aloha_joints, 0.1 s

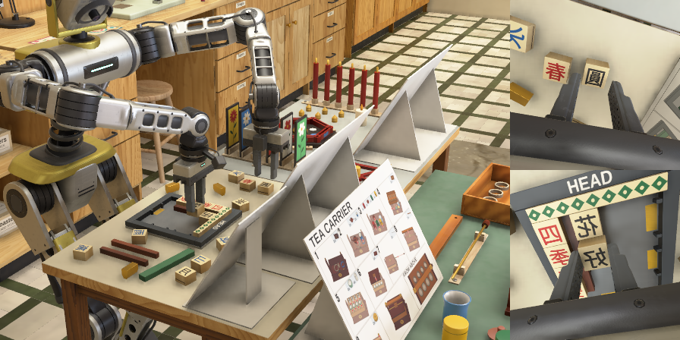R joints 95 16 -110 94 -86 71 70, 425 -27 53, 0 0 -100, 10 -100 0, 31. L joints 104 41 -123 97 -81 66 149, 464 214 58, 0 0 -100, 99 14 0, 35. Torso joints 378. Base. Camera 1509 -1317 879, -53 75 -40, 82 58 0
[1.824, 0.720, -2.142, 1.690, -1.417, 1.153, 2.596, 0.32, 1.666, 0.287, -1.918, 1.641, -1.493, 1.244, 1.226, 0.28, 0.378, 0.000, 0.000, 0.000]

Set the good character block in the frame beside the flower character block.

[1.824, 0.720, -2.142, 1.690, -1.417, 1.153, 2.596, 0.32, 1.640, 0.277, -1.931, 1.623, -1.514, 1.226, 1.224, 0.21, 0.378, 0.000, 0.000, 0.000]
